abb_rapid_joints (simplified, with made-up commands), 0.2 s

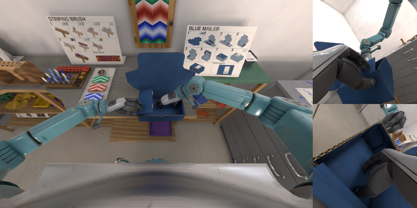R joints 61 36 -78 97 79 -48 -46, 447 -58 18, 19 3 -98, -8 100 2, 50, tips 13 14 124, 21 81 125, 4 78 125. L joints 26 50 -49 98 -31 45 83, 382 97 82, 1 -77 -63, -22 61 -76, 32, tips 15 -23 124, 22 -71 126, 4 -69 124. Torso joints 337. Base. Head 0 57. Camera 126 1 539, 54 0 -84, 0 -100 0
T_ROB_R: MoveAbsJ [60.8,35.5,-77.9,96.9,78.8,-48.4,-46.2], v10, fine, tool0;
T_ROB_R: g_MoveTo 50.5;
T_ROB_R: Set_thumb [13.3,13.9,124.0];
T_ROB_R: Set_index [20.9,80.6,124.7];
T_ROB_R: Set_middle [4.4,78.2,125.0];
T_ROB_L: MoveAbsJ [26.2,50.4,-49.5,98.5,-31.4,44.7,83.4], v10, fine, tool0;
T_ROB_L: g_MoveTo 32.0;
T_ROB_L: Set_thumb [15.4,-23.0,124.5];
T_ROB_L: Set_index [21.8,-70.7,126.0];
T_ROB_L: Set_middle [4.2,-69.4,124.2];
Set_torso [336.9];
Set_base [0.0,0.0,0.0];
Set_head [0.1,57.2];

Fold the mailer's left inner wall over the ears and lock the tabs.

T_ROB_R: MoveAbsJ [60.4,35.0,-78.6,95.6,78.2,-48.3,-46.6], v40, fine, tool0;
T_ROB_R: g_MoveTo 48.4;
T_ROB_R: Set_thumb [15.1,17.0,124.0];
T_ROB_R: Set_index [21.2,81.2,125.2];
T_ROB_R: Set_middle [4.4,78.3,124.9];
T_ROB_L: MoveAbsJ [42.0,55.0,-64.7,106.3,-49.3,34.7,103.2], v400, fine, tool0;
T_ROB_L: g_MoveTo 32.5;
T_ROB_L: Set_thumb [15.5,-22.9,124.4];
T_ROB_L: Set_index [21.3,-70.8,125.2];
T_ROB_L: Set_middle [4.5,-70.9,125.3];
Set_base [0.0,-0.2,0.0];
Set_head [0.2,57.2];
